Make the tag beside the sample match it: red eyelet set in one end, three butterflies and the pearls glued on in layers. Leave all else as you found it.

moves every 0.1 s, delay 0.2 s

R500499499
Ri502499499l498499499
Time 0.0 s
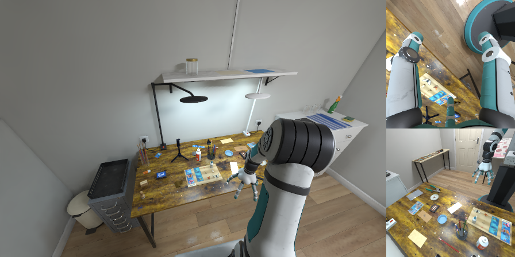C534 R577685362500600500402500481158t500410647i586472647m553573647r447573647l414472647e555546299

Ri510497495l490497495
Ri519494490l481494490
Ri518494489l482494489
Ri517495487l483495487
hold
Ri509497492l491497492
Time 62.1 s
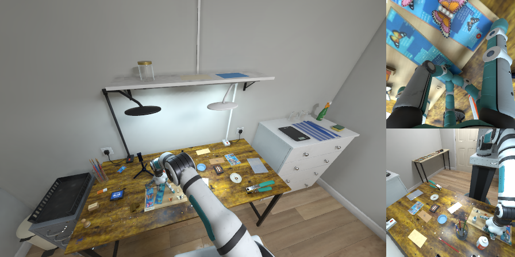C534 R441732391500600500516500599001t500493632i605466637m507507633r493507633l394466635e489604329

R501498502
R501499500
R502499496
R501499498
R501498502
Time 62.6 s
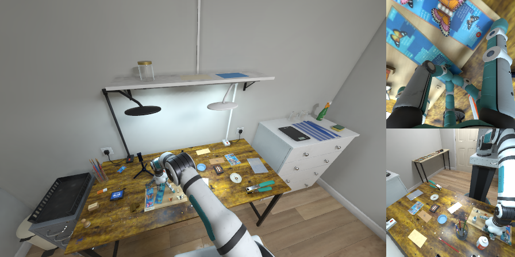C534 R441732391500600500516500599001t500493632i605466637m507507633r493507633l394466635e489603329

R502499500
R502499497
R501499498
R501498502
R502499500
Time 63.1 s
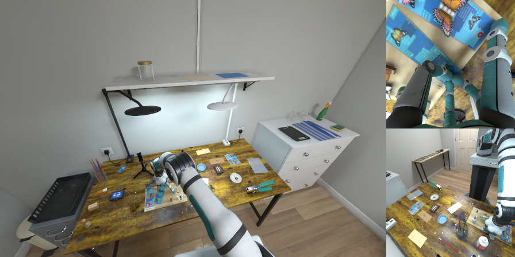C534 R441732391500600500516500599001t500493632i605466637m507507633r493507633l394466635e489603329

R502499497
R501498498
R501498502
R500499501
hold
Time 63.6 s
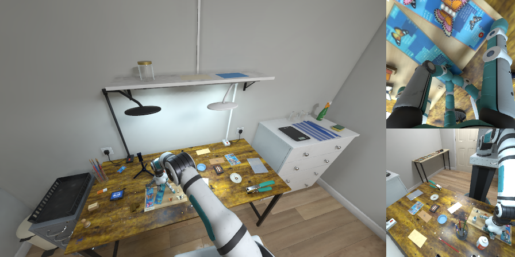C534 R441732391500600500516500599001t500493632i605466637m507507633r493507633l394466635e490603330

R500499498
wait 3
R501499499
R501500499i503499497
Ri501499499m499500500r501500500
Rt500499500i501500500m500501500r500501500
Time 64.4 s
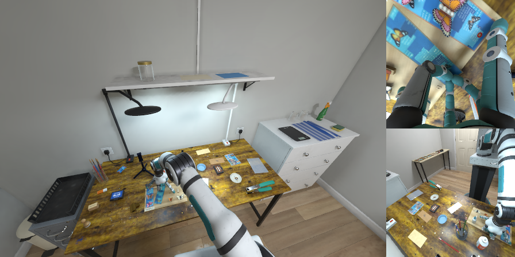C534 R441733391500600500516500599001t500493632i604467637m507507633r493507633l394466635e489603330

Rm501501500r499501500
Rt500498500
Rt500497500i502499498m501502500r499502500l499500499
Rt500494500i505498496m502504499r498504499l496499497
Ri506497495m501503499r499504499l495498496
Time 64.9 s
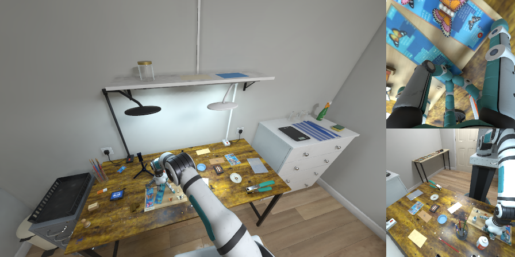C534 R441733391500600500516500599005t500491632i605467636m508508633r492508633l394466635e489603330

Ri506498495l496498496
Rm500501500l498499498
Ri502499498l498499498
Rl496499496
Rl497499497
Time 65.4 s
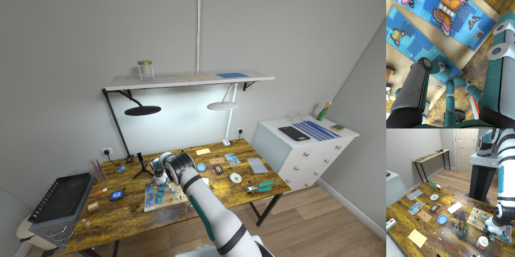C534 R441733391500600500516500599012t500486632i612464630m509511632r491511632l390464632e489603330

Ri501500499
hold
hold
R501498499t500498500i502499498m501502500r500501500
R501497499r499502500
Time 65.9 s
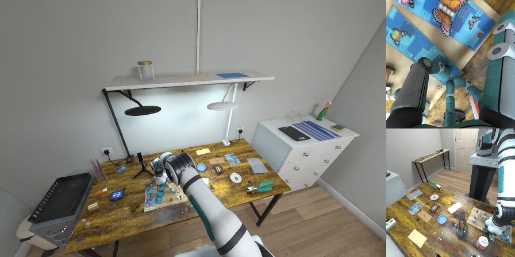C534 R441733391500600500516500599013t500486632i611464631m509511632r491512632l389464631e489603330

R501494499t500496500m502503500r498503500
R501492499i500500499
R501488499
R501485499500501500500t500499500m501502500r499502500
R501483498500507500500t500496500m503504500r497504500
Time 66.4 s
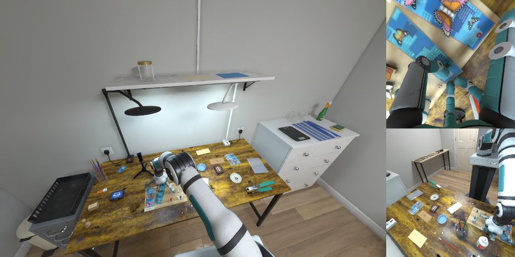C534 R441730391500600500516500599020t500482632i612463630m510514632r489514632l389464631e490601329

R501482495500514500500t500492500i500500501m505507500r495507500
R501482491500525500500t500490500m506509500r494508500
R501483488500534500500t500489502i500500501m507509502r493509502
R502486486500537500500t500489506m507509506r493509506
R502490486500538500500t500492506m505507507r495508507
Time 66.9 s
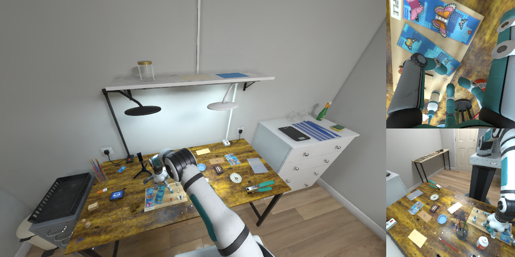C534 R441721387500600500550500587042t500470633i613463629m517523633r483523632l389464631e491593326

R501494486500539500500t500496504i501500499
R501496486500539501500
R502498486500539501500t500499501
R502500487500537500500t500499500i502499498
R501502489499530500500t500500499
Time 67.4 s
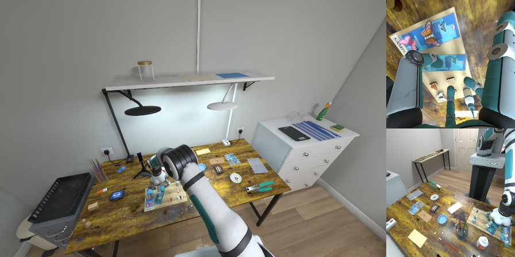C534 R442718380500600500595500532059t500463639i611464631m522530640r478531639l389464631e491586323

R501504492499521500500t500499500
R502503496500511500500i501500499
Rt500500501
R501498499
hold
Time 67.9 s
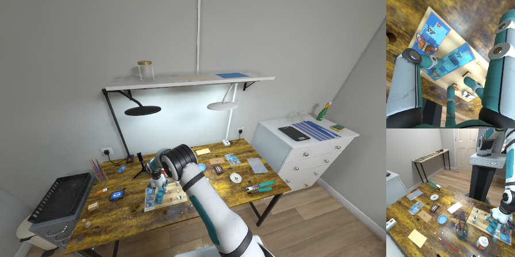C534 R442720377500600500600500499060t500462639i612464630m522530640r478531639l389464631e490586322

Ri502499498
hold
R501501499
R501505499500501500500i501500499
R501510499
R501514499500502500500
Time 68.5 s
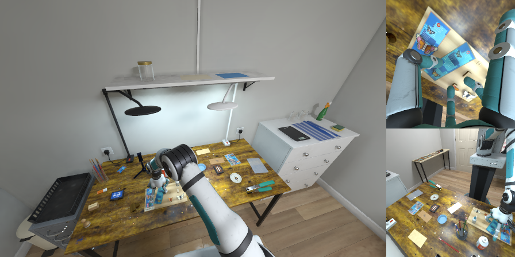C534 R442721377500600500600500499059t500462640i613463629m522530640r478531639l389464631e490587322

R501516499
R501515499500502500500
R501512500
R501510500
R501507500
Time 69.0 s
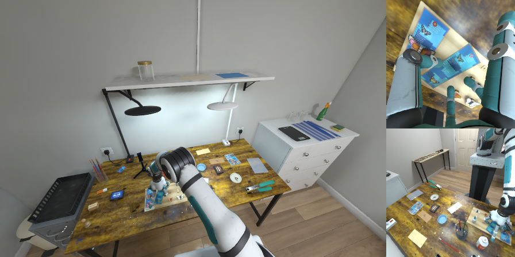C534 R442729377500600500600500496059t500462640i611464631m522530640r478531639l389464631e488592324

R501505499
hold
hold
R501499499t500502498m499499498r501498498
Rt500503498i501500499m499498499r501498499l499499499
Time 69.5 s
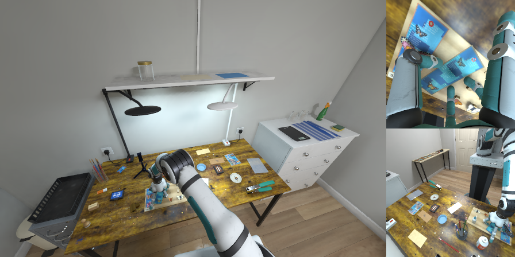C534 R442732377500600500600500496059t500462640i611464631m522530640r478531639l389464631e488594325

Rt500508496i499500501m496495498r504495498l501500501
Rt500501500i502499498m500499500r500499500l499499499
R501500499t500502500i501500499m499498499r501498499l501500500
Ri499500501l502501501
R501501499t500501499i497501502m499498498r501498498l503501503
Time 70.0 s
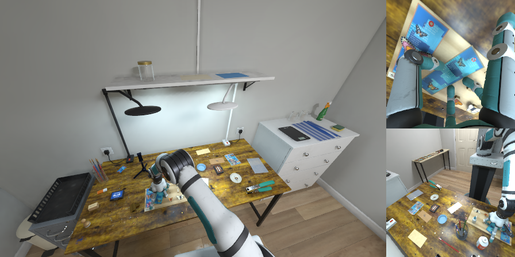C534 R442732377500600500600500496051t500467637i611464631m520528638r480528638l389464631e488594325

Ri497501502l505502504
Rt500503498i497501503m498497498r502497498l506502505
Rt500503498i494502505m499498499
Rt500501499m499499499r501499499l501501501
Rm500499499l497499498
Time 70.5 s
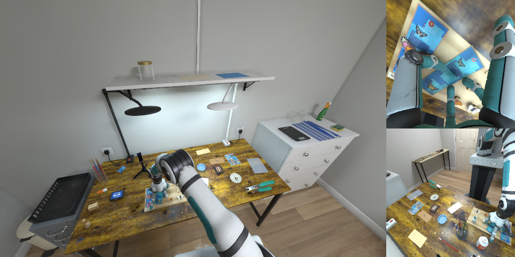C534 R442732377500600500600500496050t500468636i606465635m519527636r481527636l399467639e488595325

Rl495498496
Ri500500499r501499499l495498496
R501501499i501500499m499499499
Ri501500499l496499497
Ri501500499r500499499l496499497
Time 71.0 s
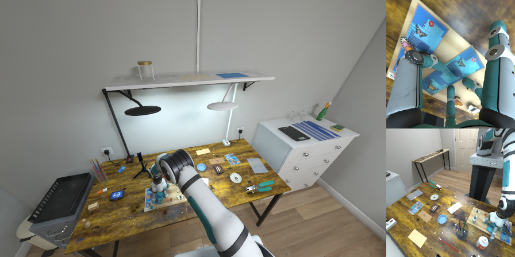C534 R442732377500600500600500496050t500467635i602467638m520527636r481527636l396466637e488595325

Ri501499499
Ri502499499l498499498
hold
Ri501500499r501498499
hold
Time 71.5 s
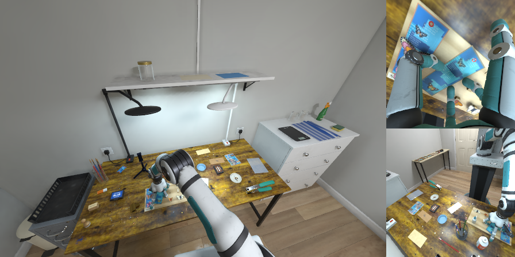C534 R442732377500600500600500496051t500467635i605466636m519527635r480528635l393465635e488595325

Rl497499497
hold
hold
hold
hold
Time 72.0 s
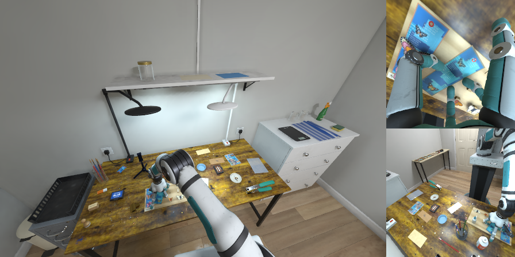C534 R442732377500600500600500496051t500467635i605466636m519527635r480528635l396466637e488595325

hold
R501500499
R501498499
R502494499
R502488499
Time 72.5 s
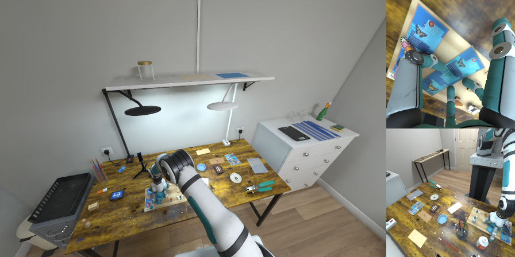C534 R442732377500600500600500496051t500467635i605466636m519527635r480527635l396466637e488595325

R507476499500501500500
R515465499500503500500
R530459499500508500500
R544461498500512500500
R554467497499514499500
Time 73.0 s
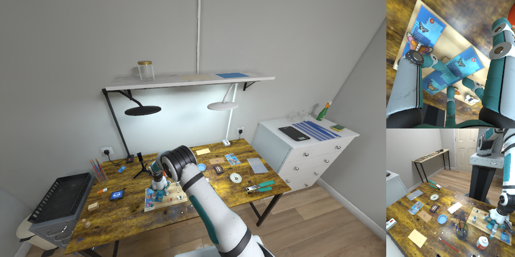C534 R446721377500600500600500492050t500467636i605466636m519527635r480527635l396466637e494582322

R560474497499515498500
R563480497499516498500
R565484497499516498500
R566487497500516498500
R566490497500517498500
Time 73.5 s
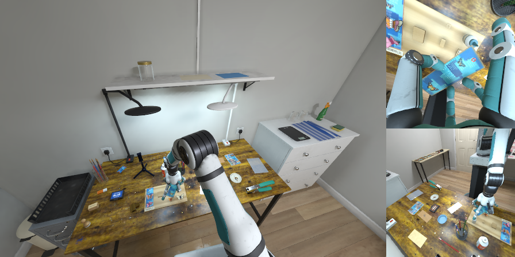C534 R476706376501600499594499465050t500467636i605466636m519527635r480527635l396466637e511565319

R566492497500517498500
R566494497499517498500
R566495497500517498500
R567497497500517498500
R567499497500516498500
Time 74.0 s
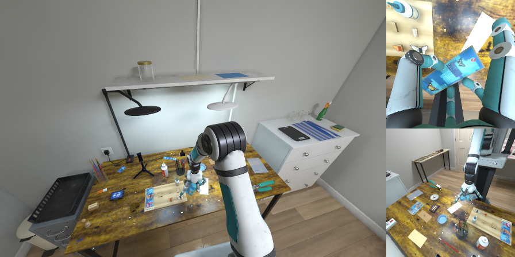C534 R511702374503600498578496438050t500467636i605466636m519527635r480527635l396466637e528557317

R566501497500516498500
R566503497500517498500
R566506497500517497500
R566509497500517497500
R565512497501516497500
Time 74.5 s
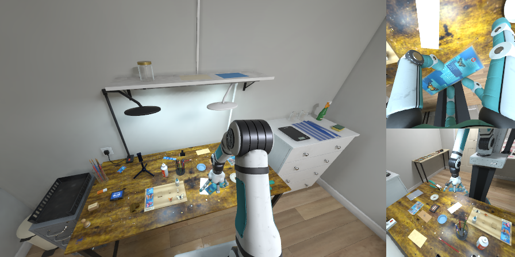C534 R546703373504600497555495417050t500467636i605466636m519527635r480527635l396466637e544556317

R563518497501515498500
R557524497501514498500
R542526498500511498500t500501499i501500500m500499499
R526523499500506498500
R512514500501503498500r501499499
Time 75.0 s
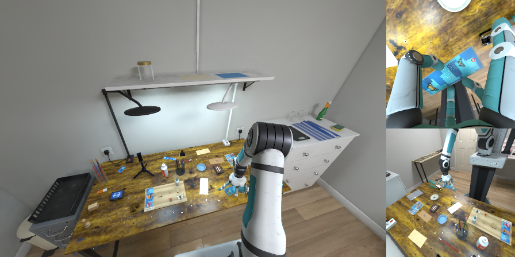C534 R578712371506600496530494405050t500467636i605466635m519527635r480527635l396466637e560564323

hold
hold
Rt500501499i501500499
hold
hold
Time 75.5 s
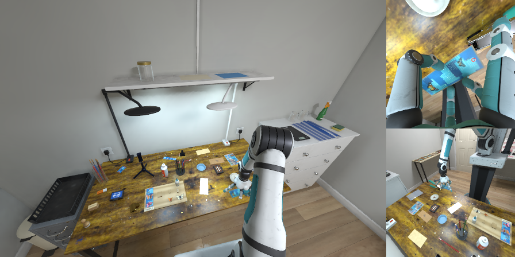C534 R583717371508600496525494403050t500467635i606466635m520526635r481527635l396466637e562567325

R499500500i499500500
hold
hold
hold
R496504499
R492509500500501501500
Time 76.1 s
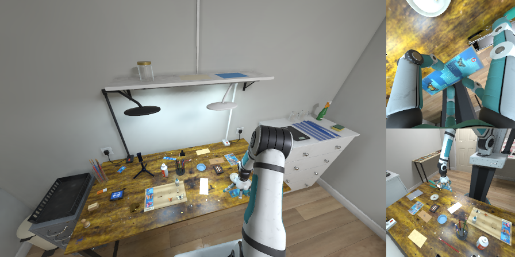C534 R583717371508600496526494404050t500467635i605466635m520526635r481527635l396466637e562567325

R492515501
R495519502
R498522502
R502521503
R505517503
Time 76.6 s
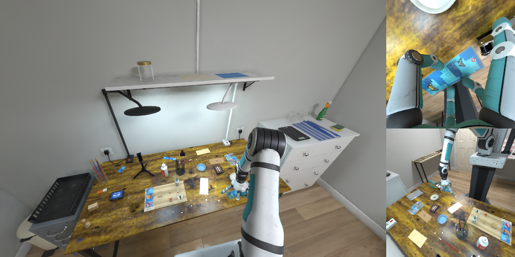C534 R580726372507600495525494403050t500467635i605466635m520526635r481527635l396466637e562573330

R508513502
R510509502
R510506501
R510502501
R510500501
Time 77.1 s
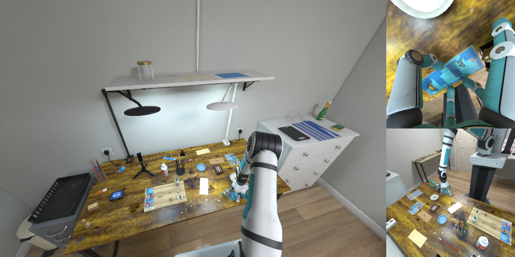C534 R584734374507600496525494403050t500467635i605466635m520526635r481527635l396466637e565580334

R509499501
R509499501
R507498500
R505499500
hold
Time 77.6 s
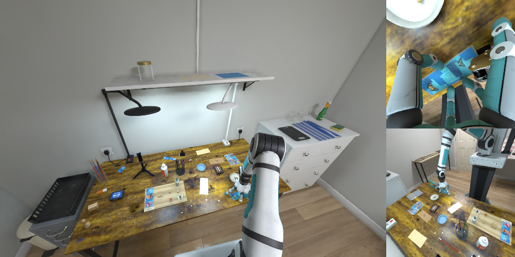C534 R589733375507600496525494403050t500467635i605466635m520526635r481527635l396466637e568581333

hold
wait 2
R500499498501500500500
R500500498
R500501499
hold
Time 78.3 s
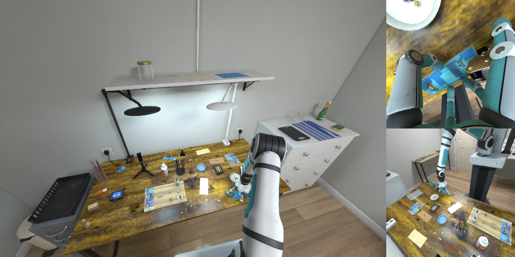C534 R589734375507600496525495403050t500467635i605466635m520526635r481527635l396466637e568581333

R500500499
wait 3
Ri501500500l498499498
Rt500500501i503499498m500501501r500500501
Rt500499501i506498495m501502502r499502502l490497491
Rt500498502i506498495r498502503l491497492
Rt500498501m501502502r498502502l491497492
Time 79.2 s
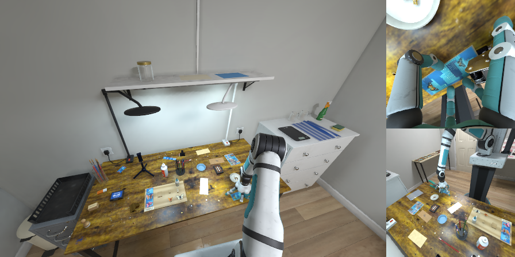C534 R589734375507600496525495403051t500466636i608465633m520527636r480528636l396466637e568581333

Rl493498494
Rt500499500l496499496
hold
Rl499500499
hold
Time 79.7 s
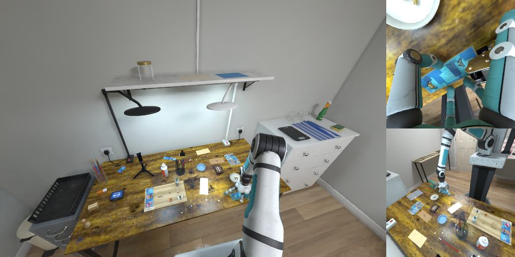C534 R589734375507600496525495403056t500464637i613464629m521529637r479529638l388463630e568581333

hold
Rt500498503m502503503r498502503
R500498499m501502502r499501502
R500497499t500497505m503503505r498503505
R500496499
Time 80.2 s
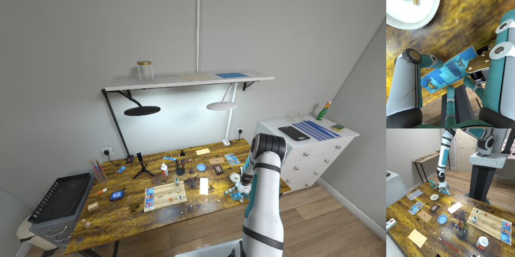C534 R589734375507600497525495403060t500462640i613464629m522531640r477531640l387463629e568581333

R500493500
R500489500t500499501
R499482501t500499501
R499476503
R499477503
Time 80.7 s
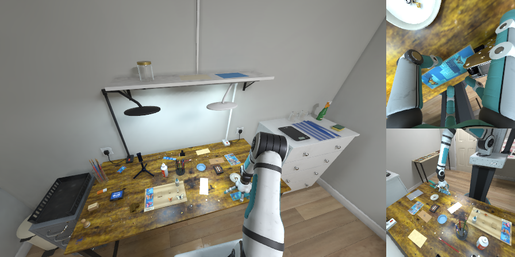C534 R589728375507600497525495403065t500459643i613464629m524533643r476533643l387463629e567577331

R499482502
R499490501
hold
R500499500
hold
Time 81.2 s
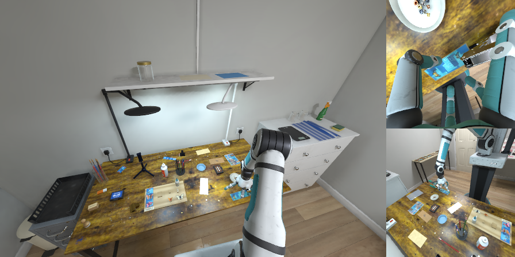C534 R589722377507600496525495403065t500459643i613464629m524533643r476533643l387463629e566573328

R501498499t500498502m501502502r499502502
R505490500500497501500
R511480501500492501500
R523471504500482501500
R533469505499472502500
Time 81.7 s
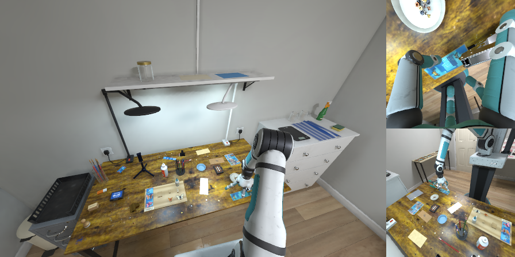C534 R591718377506600497530495405070t500457645i613464629m525535645r475535645l387463629e566570326

R541473507499467503500
R544480508499465502500
R545486509499464502500
R545490509499463502500
R545493508500463502500
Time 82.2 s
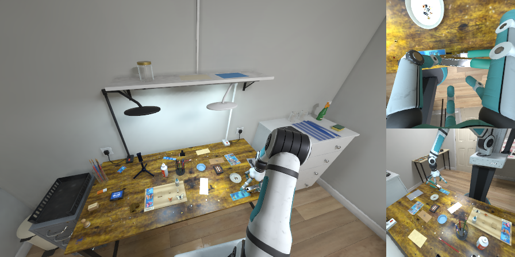C534 R614705382503600498583497444070t500457645i613464629m525535645r475535645l387463629e575569321

R544495508501463501500
R543499507501464501500
R541503507500466501500
R533506506500473501500
R522507504501481501500
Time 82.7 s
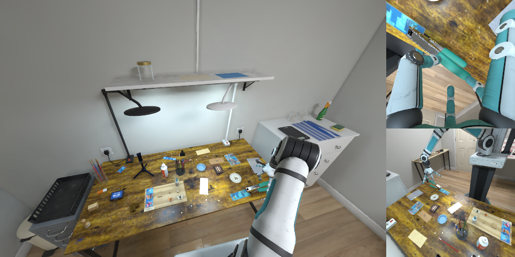C534 R637705387500600499600500506070t500457645i613464629m525535645r475535645l387463629e586579322

R510504501501490500500
R503500499
hold
hold
hold
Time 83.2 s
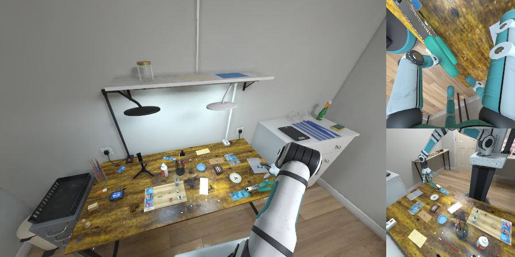C534 R642706388500600500598500519070t500457645i613464629m525535645r475535645l387463629e590584323

hold
hold
R498498499
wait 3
R501502499
R503506499
R505510499
